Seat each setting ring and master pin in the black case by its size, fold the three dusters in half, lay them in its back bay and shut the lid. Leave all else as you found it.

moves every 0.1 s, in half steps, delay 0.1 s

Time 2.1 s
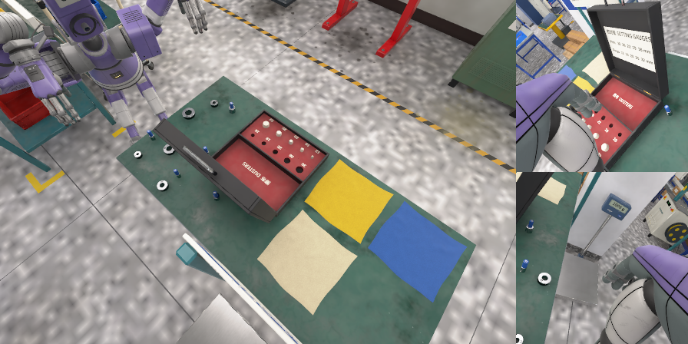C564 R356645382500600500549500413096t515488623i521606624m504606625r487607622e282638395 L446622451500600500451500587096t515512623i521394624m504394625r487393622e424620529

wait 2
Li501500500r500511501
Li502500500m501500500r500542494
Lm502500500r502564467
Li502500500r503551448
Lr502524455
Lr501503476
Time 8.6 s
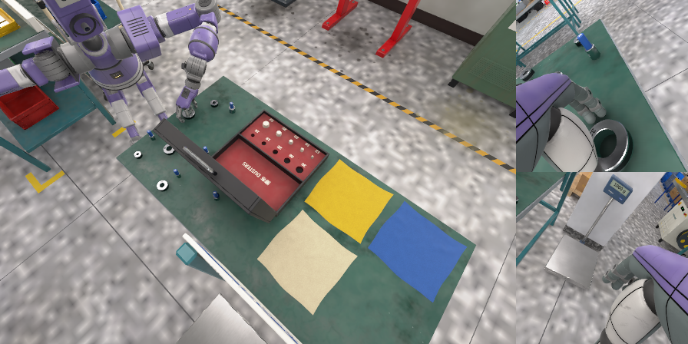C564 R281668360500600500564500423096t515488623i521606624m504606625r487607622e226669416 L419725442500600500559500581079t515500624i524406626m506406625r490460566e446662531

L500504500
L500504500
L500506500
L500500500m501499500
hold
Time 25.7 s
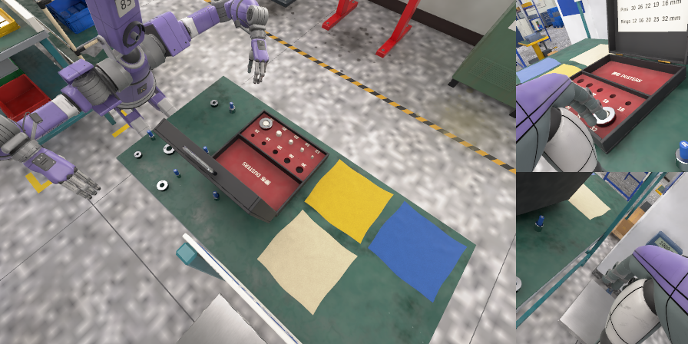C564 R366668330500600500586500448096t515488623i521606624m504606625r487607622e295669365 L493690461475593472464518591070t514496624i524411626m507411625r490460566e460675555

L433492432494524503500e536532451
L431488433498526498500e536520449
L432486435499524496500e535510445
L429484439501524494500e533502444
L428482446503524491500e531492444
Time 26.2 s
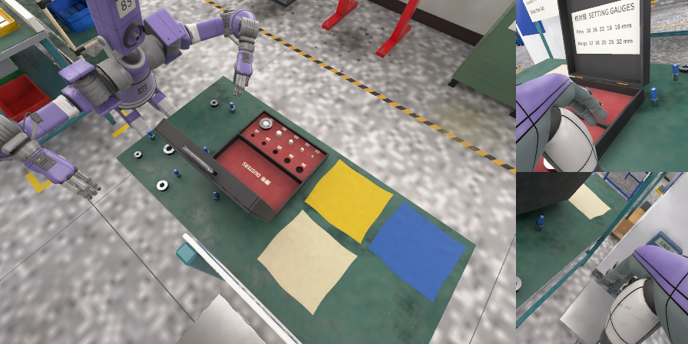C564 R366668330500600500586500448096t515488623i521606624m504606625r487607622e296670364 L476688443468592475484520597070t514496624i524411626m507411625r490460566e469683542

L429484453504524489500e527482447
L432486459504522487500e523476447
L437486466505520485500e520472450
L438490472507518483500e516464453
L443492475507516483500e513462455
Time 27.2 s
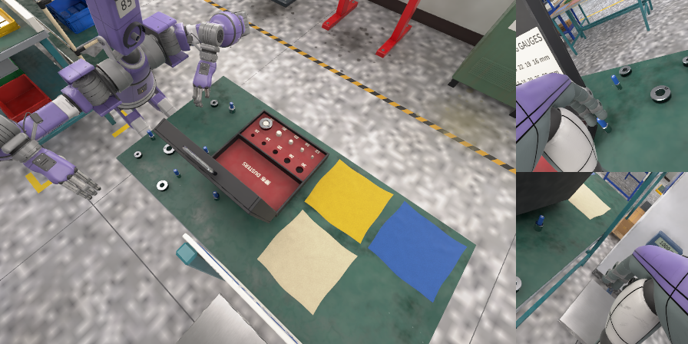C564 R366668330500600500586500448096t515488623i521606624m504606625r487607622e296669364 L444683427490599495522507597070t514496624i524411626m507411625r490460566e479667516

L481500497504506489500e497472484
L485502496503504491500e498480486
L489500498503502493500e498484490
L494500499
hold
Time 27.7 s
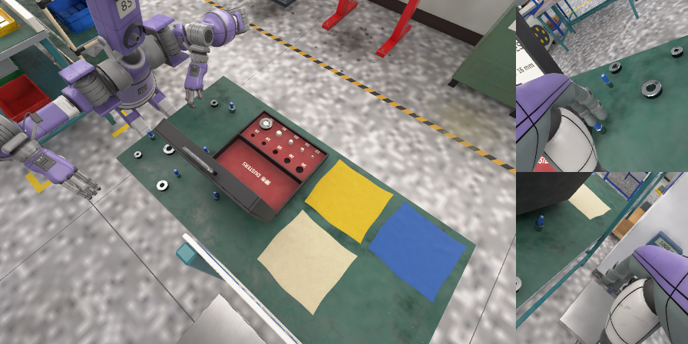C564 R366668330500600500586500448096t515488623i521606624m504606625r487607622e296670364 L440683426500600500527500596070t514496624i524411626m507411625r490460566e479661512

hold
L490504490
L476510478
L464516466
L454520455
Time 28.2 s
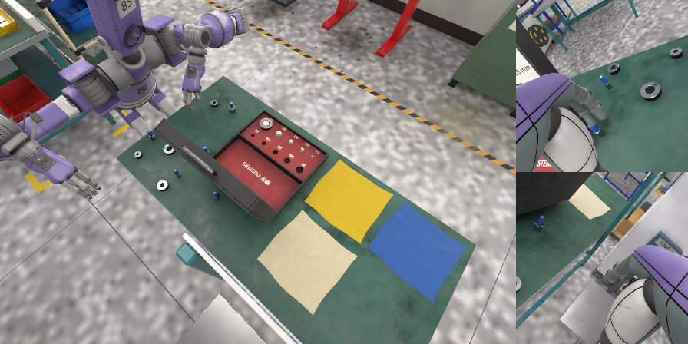C564 R366668330500600500586500448096t515488623i521606624m504606625r487607622e296670364 L437684424500600500527500596070t514496624i524411626m507411625r490460566e479660508

L444524449
L442524447
L439526442e486486417
L439526442e482484422
L437526444
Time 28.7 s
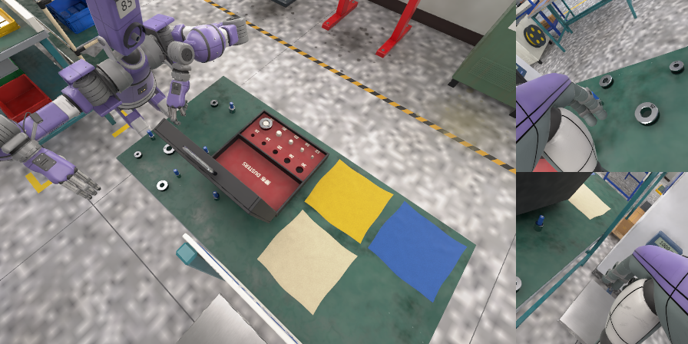C564 R366668330500600500586500448096t515488623i521606624m504606625r487607622e296669364 L421691408500600501527499596070t514496624i524411626m507411625r490460566e476657484

L440526445
L447522450
L456520459
L466514467
L476510478
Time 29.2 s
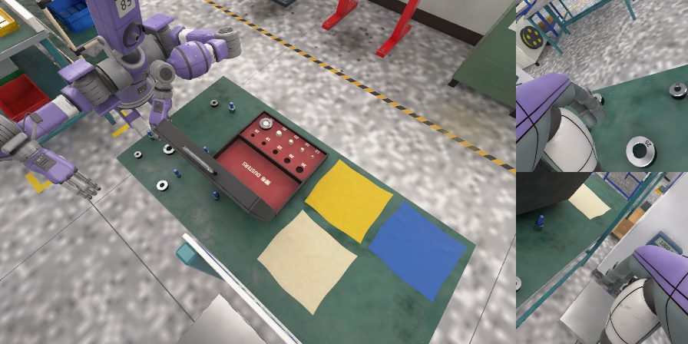C564 R366668330500600500586500448096t515488623i521606624m504606625r487607622e296669364 L408697396500600501527500596070t514496624i524411626m507411625r490460566e471657469

L488506490
hold
hold
L500498500
hold
L500506500
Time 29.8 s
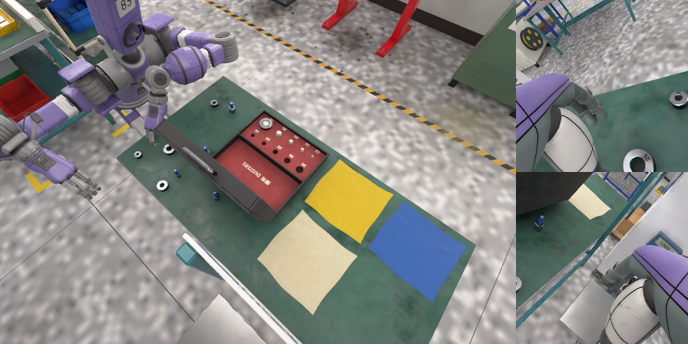C564 R366668330500600500586500448096t515488623i521606624m504606625r487607622e296669364 L404698393500600500527500596070t514496624i524411626m507411625r490460566e469657465

L500516500
L500528500
L500538500500502498500e504514499
L500546500e504518499
L500550500500500500500e506526499
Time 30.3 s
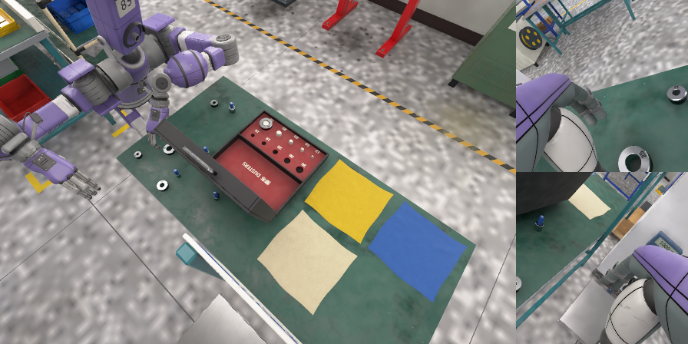C564 R366668330500600500586500448096t515488623i521606624m504606625r487607622e296670364 L404705393500600500528500596070t514496624i524411626m507411625r490460566e470661464

L500554500e506530499
L500556500
L500554500
L500548500
L500536500
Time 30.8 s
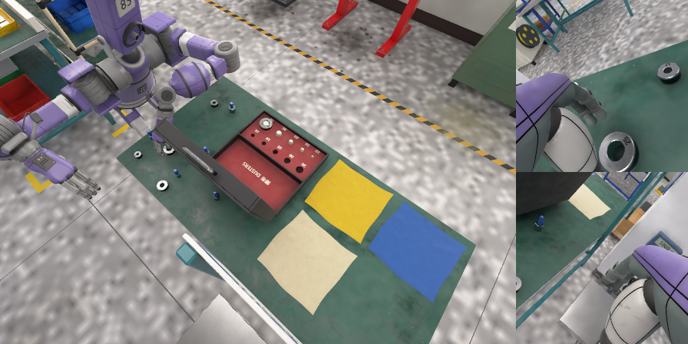C564 R366668330500600500586500448096t515488623i521606624m504606625r487607622e296669365 L404718393500600500528500596070t514496624i524411626m507411625r490460566e470668463

L500526500
L500518500
hold
hold
hold
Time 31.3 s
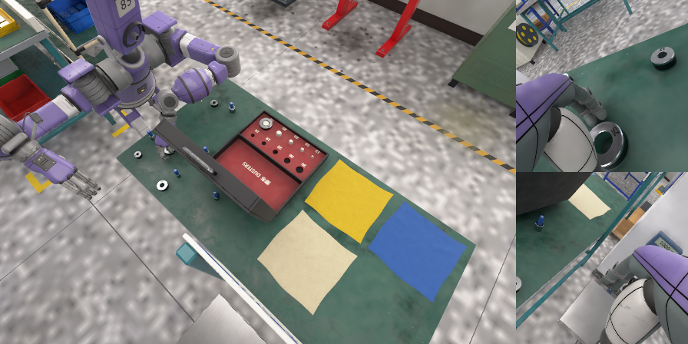C564 R366668330500600500586500448096t515488623i521606624m504606625r487607622e296669364 L404725393500600500528500596070t514496624i524411626m507411625r490460566e470673463

Lt501495500i500505500m500506500
Lt501489500i500510500m500511500
Lt500488500i500511500m500512500
Lt500489500i500511500m500511500
Lt500491500i500505500m500505500
Lt500498500i500502500m500501500
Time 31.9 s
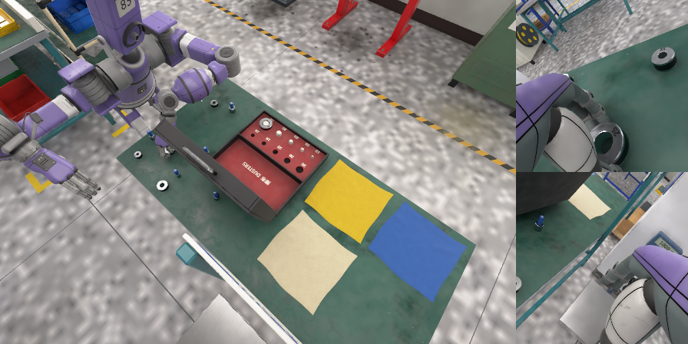C564 R366668330500600500586500448096t515488623i521606624m504606625r487607622e296669364 L404725393500600500528500596045t515484625i524423626m507424626r490460566e470672463

Lt500496499i500504499m500504499r500500499
Lt501488498i499508499m499508498r500500497
Lt501481496i499511498m499511497
Lr500500497
Lt502479496i499512498m500511497r500500497
hold
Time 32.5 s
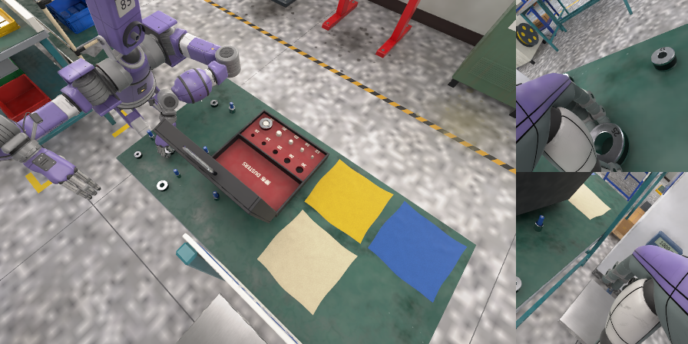C564 R366668330500600500586500448096t515488623i521606624m504606625r487607622e296669364 L404725393500600500528500596042t515483624i524425625m506426625r490460562e470673463

Lr500500497
Lr500499497
hold
hold
L500482500t501479496r500499498
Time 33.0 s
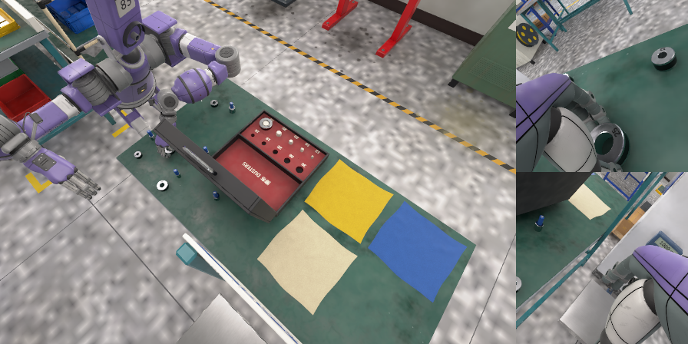C564 R366668330500600500586500448096t515488623i521606624m504606625r487607622e296669364 L404725393500600500528500596042t515483624i524426626m506427625r490459558e470673463

L500460500
L500440502e499458504
L500424502m500510497r500499499e497446507
L507414503
L516412509500498500500
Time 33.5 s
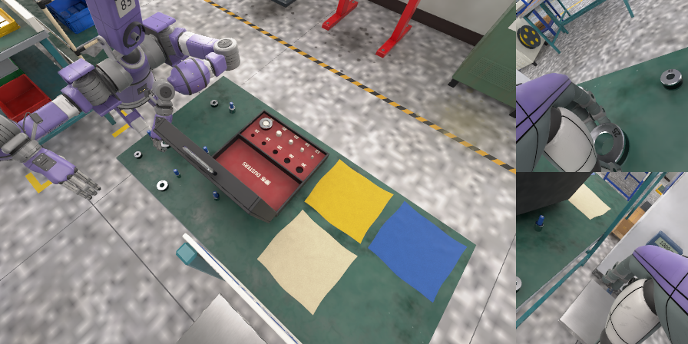C564 R366668330500600500586500448096t515488623i521606624m504606625r487607622e296669364 L404710393500600500528500596042t515483624i524426626m506427625r490458556e470665464

L539428524500494500500
L561446536500492500500
L575470546500492500500
L582486549500490500500e530502588
L584494548500490500500
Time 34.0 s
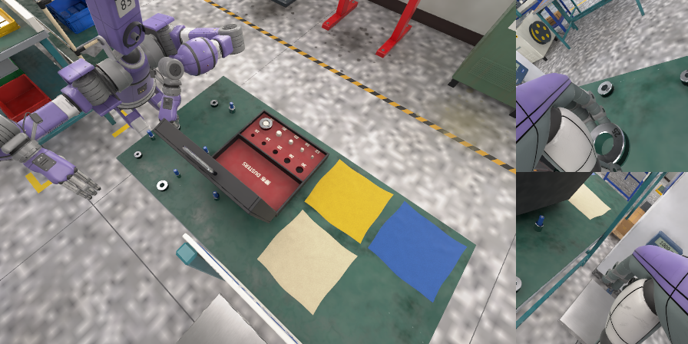C564 R366668330500600500586500448096t515488623i521606624m504606625r487607622e296669364 L419696402500600499522500598042t515483624i524426626m506427625r490457556e475658478

L583494544502490500500
L586496540502490500500
L589494533500490500500
L592496529500492500500
L593496522500492500500
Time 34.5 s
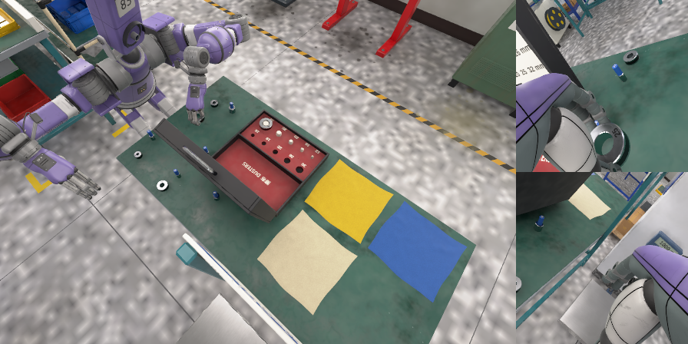C564 R366668330500600500586500448096t515488623i521606624m504606625r487607622e295669365 L442695413500600499512501599042t515483624i524426626m506427625r490457556e480662500

Re502500500 L594498514502492500500e499508541
L594498506502492500500e501502528
L595498500500494500500
L597500495500494498500
L594500492500494498500
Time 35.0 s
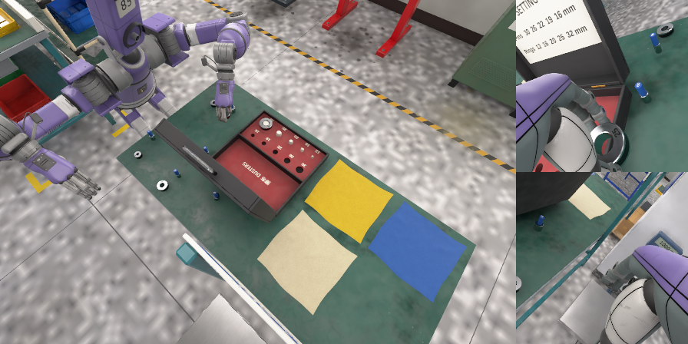C564 R366668330500600500586500448096t515488623i521606624m504606625r487607622e296669364 L469694415500600500506500600042t515483624i524426626m506427625r490457556e480666510

L594500490500494500500
L594500490500494500500
L594500490500494498500
L593500488500494498500e501498471
L595500488500494498500e500492464
